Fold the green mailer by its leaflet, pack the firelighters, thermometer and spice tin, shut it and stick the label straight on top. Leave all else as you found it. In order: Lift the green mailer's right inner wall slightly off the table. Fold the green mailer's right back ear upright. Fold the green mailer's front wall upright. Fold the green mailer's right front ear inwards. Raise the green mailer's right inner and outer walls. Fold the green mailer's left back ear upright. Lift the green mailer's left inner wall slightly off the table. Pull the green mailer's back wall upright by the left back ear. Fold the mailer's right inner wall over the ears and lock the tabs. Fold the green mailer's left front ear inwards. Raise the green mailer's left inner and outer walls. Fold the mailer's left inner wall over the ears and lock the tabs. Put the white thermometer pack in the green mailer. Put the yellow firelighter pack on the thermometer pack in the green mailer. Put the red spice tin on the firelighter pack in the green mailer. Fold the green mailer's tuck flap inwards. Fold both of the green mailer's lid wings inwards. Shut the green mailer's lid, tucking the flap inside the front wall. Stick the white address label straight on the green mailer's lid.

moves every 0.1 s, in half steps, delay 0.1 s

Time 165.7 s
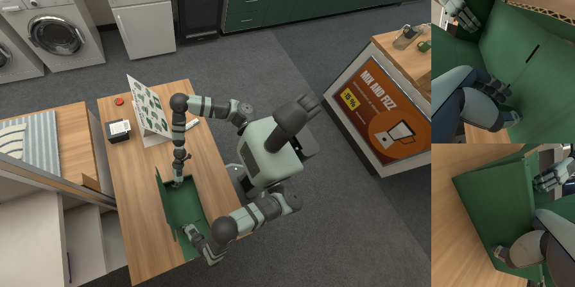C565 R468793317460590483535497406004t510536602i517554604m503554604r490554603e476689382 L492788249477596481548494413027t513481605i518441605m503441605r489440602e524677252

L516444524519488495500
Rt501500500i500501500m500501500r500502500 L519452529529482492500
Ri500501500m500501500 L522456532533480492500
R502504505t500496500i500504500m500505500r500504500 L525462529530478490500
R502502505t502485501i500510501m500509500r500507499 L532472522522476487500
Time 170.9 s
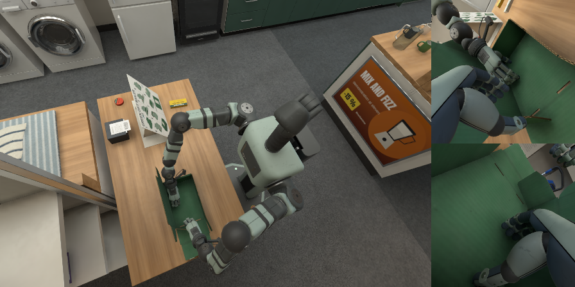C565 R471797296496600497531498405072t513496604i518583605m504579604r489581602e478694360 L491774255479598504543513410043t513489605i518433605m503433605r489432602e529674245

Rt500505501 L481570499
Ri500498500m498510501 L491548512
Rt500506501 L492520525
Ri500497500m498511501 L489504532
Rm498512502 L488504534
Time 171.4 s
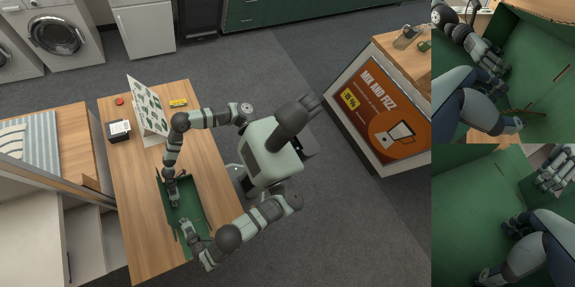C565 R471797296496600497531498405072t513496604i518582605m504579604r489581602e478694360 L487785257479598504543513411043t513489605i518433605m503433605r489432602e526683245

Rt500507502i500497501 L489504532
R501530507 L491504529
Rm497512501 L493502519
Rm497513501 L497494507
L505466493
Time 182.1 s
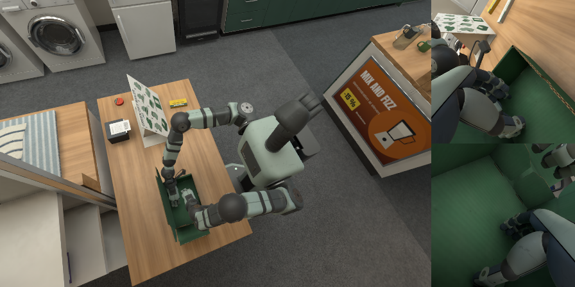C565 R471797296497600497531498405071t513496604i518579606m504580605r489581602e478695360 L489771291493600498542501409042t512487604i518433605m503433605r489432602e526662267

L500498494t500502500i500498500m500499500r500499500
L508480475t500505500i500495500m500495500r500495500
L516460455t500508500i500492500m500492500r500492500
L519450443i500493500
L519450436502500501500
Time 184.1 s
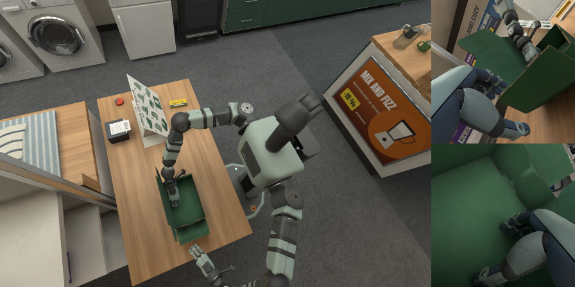C565 R471797296497600496531498405071t513496604i518579606m504580605r489581602e478695361 L503771228455580540550560437059t512497605i518424605m503425605r489424602e568701209

L504548495512498509500e518590503
L503524499
hold
hold
L497502501500500500500
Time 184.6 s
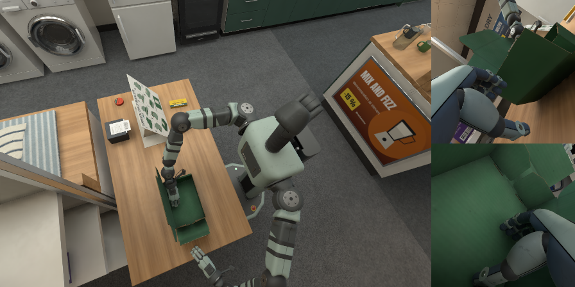C565 R471797296497600496531498405071t513496604i518579606m504580605r489581602e478695361 L504779227450574544547566442059t512497605i518424605m503425605r489424602e571712209

L497502501
L498500506
L491498522503502503500
L484498539506506507500e497510503
L483498547508508507500
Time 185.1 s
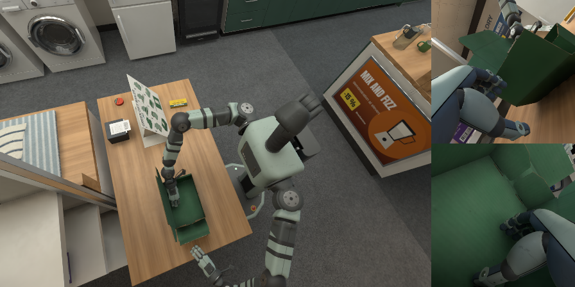C565 R471797296497600496531498405071t513496604i518579606m504580605r489581602e478695361 L503779230449573546545568442059t512497605i518424605m503425605r489424602e570713209

L485494548507510505500
L483488547502516501500
L483486547500522500500
L484486545498524499500
L483488547498524499500
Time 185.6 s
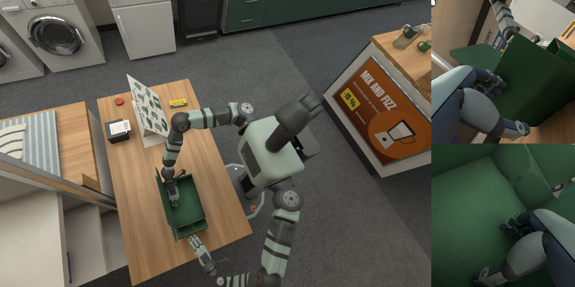C565 R471797296497600496531498405071t513496604i518579606m504580605r489581602e478695361 L499776242453570554536571440059t512497605i517424605m503425605r489424602e565713211

L483492549498524499500
L483496549496524499500
L483502547494520498500
L483508547493514497500
L483514549489508496500
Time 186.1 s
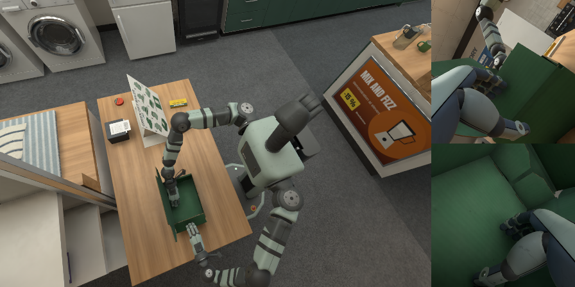C565 R471797296497600496531498405071t513496604i518579606m504580605r489581602e478695361 L495775255467572561523568431059t512497605i517424605m503425605r489424602e554710215

L482518545485504494500
L484526539478500491500
L488530530474498490500
L493524519475498492500m501499500
L497518507478498496500
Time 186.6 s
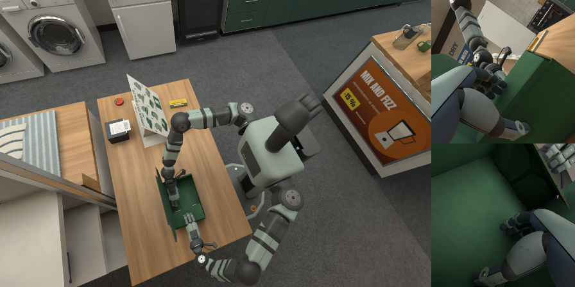C565 R471797296497600496531498405071t513496604i518579606m504580605r489581602e478695361 L492780264472582549525556421060t512497605i518424605m503425605r489424602e545702220

L497514503480498496500
L497512503482498497500
hold
Li500501500
L500502500498500499500
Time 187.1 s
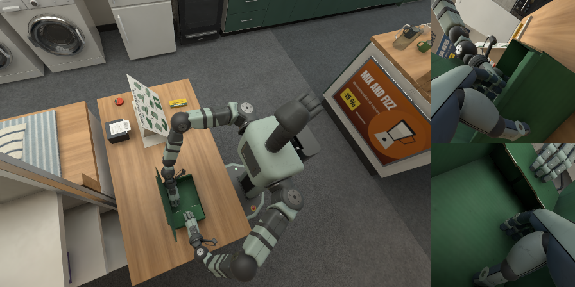C565 R471797296497600497531498405071t513496604i518579606m504580605r489581602e478695360 L491783265474590535528542414060t512497605i518423605m504424605r489424602e540694224

hold
Li500502500
hold
L500508500495500502500
L503518499485500505500
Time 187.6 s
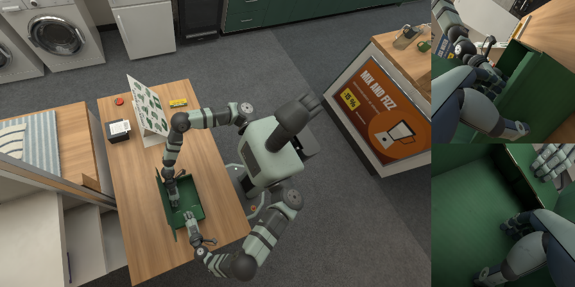C565 R471797296497600497531498405071t513496604i518579606m504580605r489581602e478695361 L491783265474590534528541413060t512497605i517424605m504424605r489424602e540694225

L501522498475498507500
L499520497472496510500i501502501
L494516498472494510500
L491514496472494510500
L490514498474494516500
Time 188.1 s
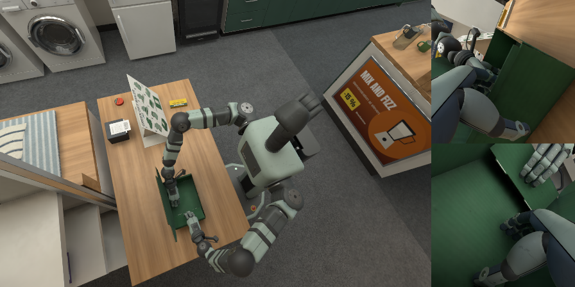C565 R471797296497600497531498405071t513496604i518579606m504580605r489581602e478695360 L491788264466593514528524407060t512497605i518424606m504424605r489424602e536687230

L494516498480496522500i500502500
L499516497488498519500
hold
L498504499499500504500
hold
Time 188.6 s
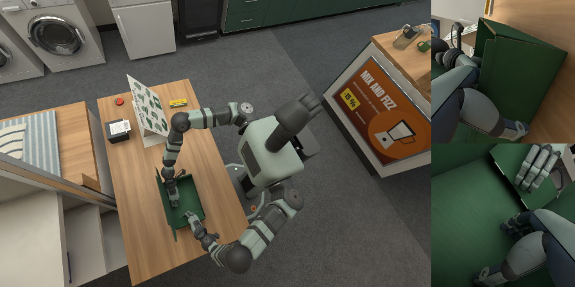C565 R471797296497600497531498405071t513496604i518579606m504580605r489581602e478695360 L490790263454589501528516405060t512497605i518424606m504424605r489424602e535688230

hold
Lt500498500i500499500m500503500r500503500
L496502499t500496500m500505500r500504500
Lr500505500
Lt500496500m500505500r500505500
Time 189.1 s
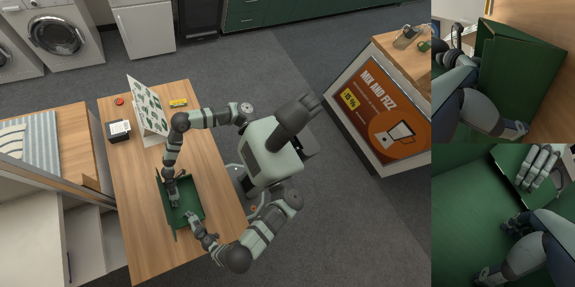C565 R471797296497600497531498405071t513496604i518579606m504580605r489581602e478695360 L490790263453588501528516405057t512494605i518423605m504427605r489427602e535689230

Lt500496500i499500500m499500500r500505500
Lt500496500r500505500
Lt500497500r500505500
Lt500496500r500505500
Lt500496500i501500500r500501500
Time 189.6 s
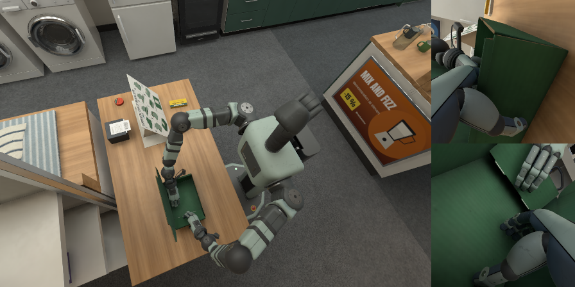C565 R471797296497600497531498405071t513496604i518579606m504580605r489581602e478695360 L490791263453588501528516405052t512489605i517422605m503427605r489434602e535689230

hold
Lt500496500
hold
Lt500497500
Lt500497500
L501502498t500497500
L501502496t500494499i500505501m500502500r500496500
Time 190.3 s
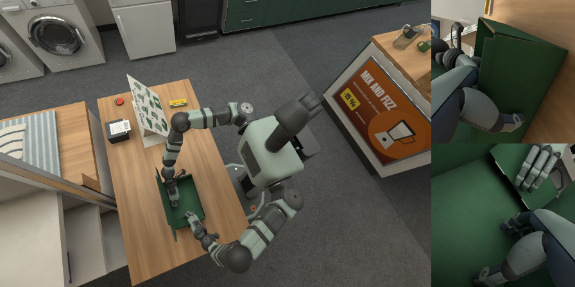C565 R471797296497600497531498405071t513496604i518579606m504580605r489581602e478695360 L490791263453588501528516405046t513483605i518422605m503427605r489434603e535689230

L500502494t501482495i499513500m501507499
L500502494t503471489i499520499m501511498
L502500494t503471488i499519498m500511498r501501499
L501498498t504472488i500518497m500511499r501505499
Lt504474489i500516497m500509499
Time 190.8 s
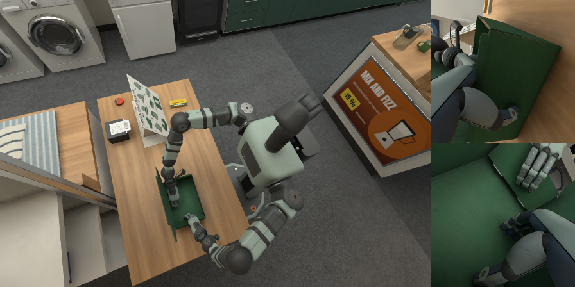C565 R471797296497600496531498405071t513496604i518579606m504580605r489581602e478695361 L490791261454589500528515405022t513470602i517435605m504436604r489431602e535689230

Li500516496m500509498r500505500
Lt504475488i500517496m500510498r500505500
Lt504474487i500517495m500510497
Lr500504500
Lr500504499
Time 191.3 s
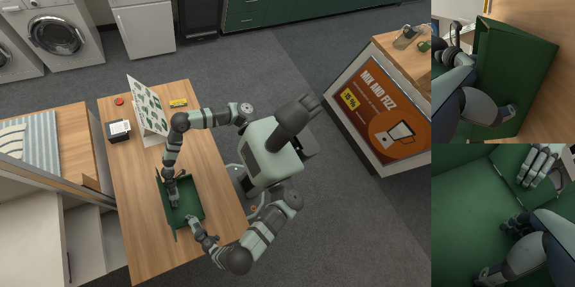C565 R471797296497600496531497405071t513496604i518579606m504580605r489581602e478695361 L490791261454589500528515405016t513468603i518439605m503440605r490439602e536689229

Li499515496r500504499
L499496508r500503500
L499504508
L498514510
L497520512r500503499
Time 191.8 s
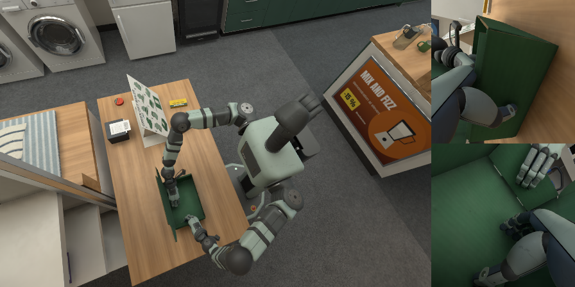C565 R471797296497600496531498405071t513496604i518579606m504580605r489581602e478695361 L490792261453588500528515405014t512468603i517441605m503441604r490442602e536689229

L497526512499502497500
L497528512495500496500t506473486m500506498r500503499
R501532507 L497530514491498494500
L495530513491498494500t506475487r500502500
L495530513491498496500
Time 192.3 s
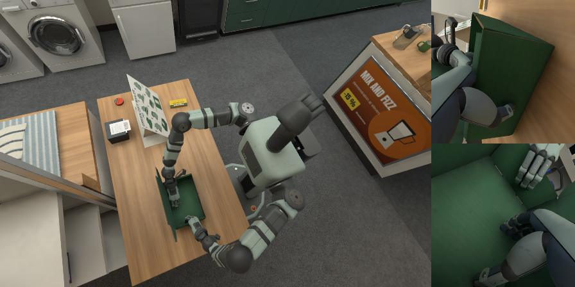C565 R471797296496600496531497405071t512495604i517578606m504580605r489581602e478695361 L491793260456590495531510406005t509466601i517448603m503447602r490446601e534688231

L495528513488496497500i500505498r500499501
L496528511488498497500r500497501
L496526511491498496500r500497501
L496526511493498497500
L496526511r500501500
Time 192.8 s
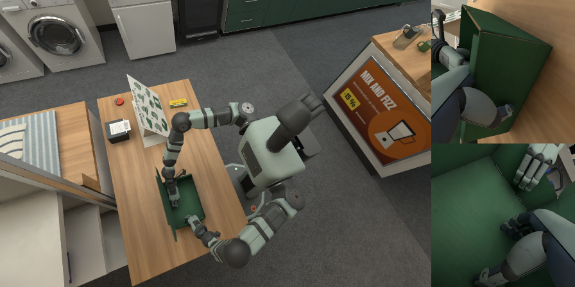C565 R471797296496600496531497405071t512495604i517578606m504580605r489581602e478695361 L491794260459590485536501407004t508465601i517449602m503448602r490443602e532686235

L496528511
hold
L496526509498504499500r500499500
Lr500498500
hold
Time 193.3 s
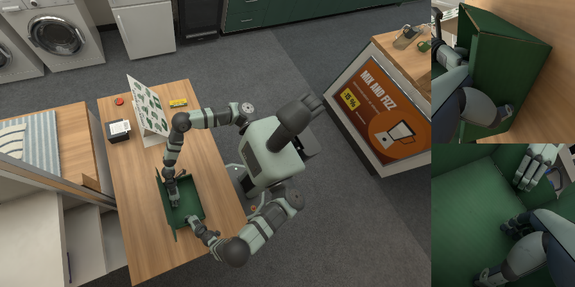C565 R471797296496600496531497405071t512495604i517578606m504580605r489581602e478695361 L491794260460590484536500407004t508466601i517449602m503448602r490444602e531685235

Lr500501500
L496528509t507481491i500501500m500499501r500503499
L496530509t506486494i500498501m500497501r500501500
L496532509504504501500t506489496i500496501m500497501r500499500
L495530507509508504500t506490497i500495501m500497501
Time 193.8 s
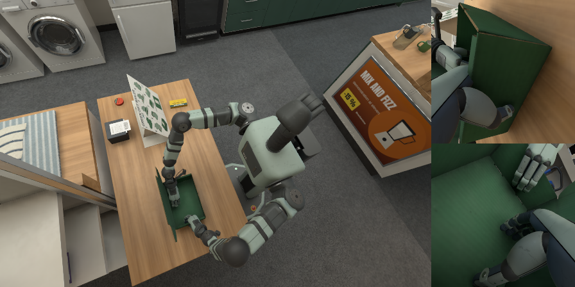C565 R471797296496600496531497405071t512495604i517579606m504580605r489581602e478695361 L491795261460590485536501407009t508468602i517447603m503446603r490444602e531686235

L497528503514510508500t505491497i500495501m500497501
L497528501518512509500t505490497i500496501
L494504498497500497500t505489497
hold
L494506500t504487497i500501500m500501500r500501500
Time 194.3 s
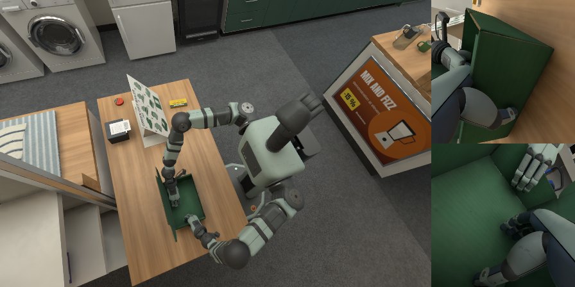C565 R471797296497600496531498405071t512496604i518579606m504580605r489581602e478695361 L490794261460591489534504406015t511470603i517442604m503443604r490443602e532688233

hold
hold
Lt502490497
L499510504t502491497i500499500
L499514502
L499520502503502503500t502492497
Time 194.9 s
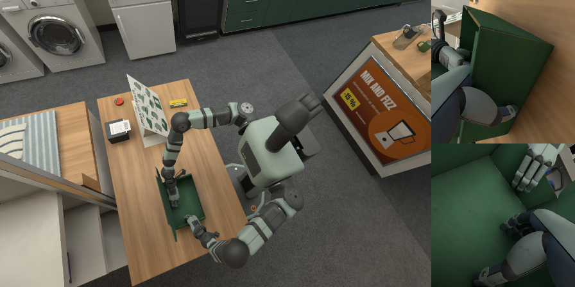C565 R471797296497600496531498405071t513496604i518579606m504580605r489581602e478695360 L490794261460591489534504406013t512469604i517443604m503444604r490444602e532687234

L500526500509504506500
L501528498512508507500
L502532494515510510500
R501534507 L503532493514512512500t502489497
Rt501503500 L504534489514512512500i500499500m500499501
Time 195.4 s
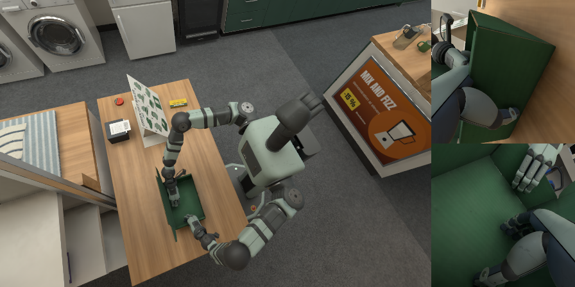C565 R471797296496600497531498405071t512496604i517580606m504581605r489581602e478695360 L490794262455589498531514406019t511475604i517442604m503444604r490444602e534692231

L505536487513510510500
hold
hold
hold
hold
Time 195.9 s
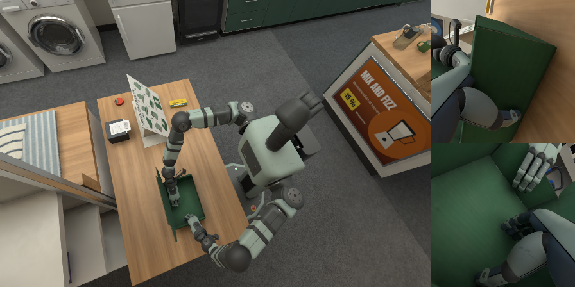C565 R471797296496600497531498405071t512497604i517581605m504581605r489581602e478695360 L490794262454589503529518406022t511477605i517441604m503443605r490444602e535694229

Rt501501501
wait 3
Rt501502500
Rt501504500i500499500
hold
hold
Rt501503501
Ri501500501
Rt501502501
hold
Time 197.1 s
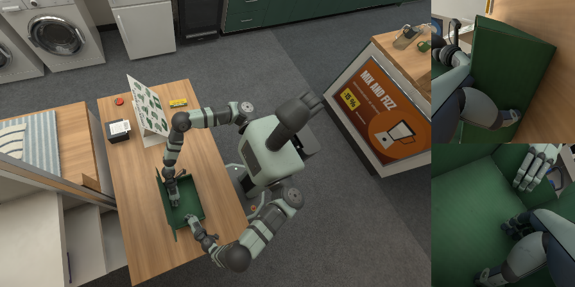C565 R471797296496600497531498405071t512497604i517580606m504581605r489581602e478695360 L490794262454589503529518406022t511477605i517441604m503443605r490444602e535694229

hold
Rt501503501i500499500
Rt501505501i500498500
Rt501506501m500499501
Rt501507500i501497500
hold
Rt501506501
Rt501505501i500498500
Rt501504501i500499500
